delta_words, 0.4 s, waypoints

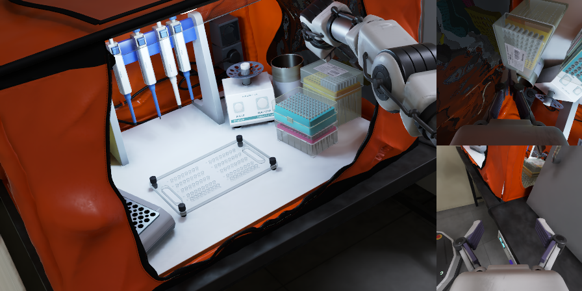R 523 659 1141, -93 37 5, -3 -21 98, 96. L 164 593 1262, 12 70 71, -78 51 -37, 0. Camera 758, -8 54 84, 99 15 0

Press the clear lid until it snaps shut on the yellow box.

R right 0 tipaway 0 L left 70 down 9 near 41 tipnear 1 cw 1 tipleft 1 open 64
